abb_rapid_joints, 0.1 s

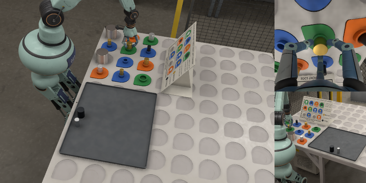R joints -30 41 109 -9 24 -15, 384 247 48, 0 1 -100, 60 80 1, 41, tips 0 -29 146, 24 15 146, -24 14 146. Torso joints 278. Base. Camera 595 -1305 1292, -5 67 -74, 98 16 7
MoveAbsJ [-30.4,40.7,108.8,-8.5,23.6,-15.3], vmax, fine, tool0;
g_MoveTo 40.9;
Set_thumb [0.0,-28.8,145.8];
Set_index [24.2,14.8,146.5];
Set_middle [-24.3,14.4,145.7];
Set_torso [278.1];
Set_base [0.0,0.0,0.0];

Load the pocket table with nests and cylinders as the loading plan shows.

MoveAbsJ [-30.4,40.6,108.8,-8.5,23.6,-15.2], vmax, fine, tool0;
g_MoveTo 51.1;
Set_thumb [0.0,-33.6,146.2];
Set_index [29.9,17.7,146.1];
Set_middle [-28.9,16.6,146.3];
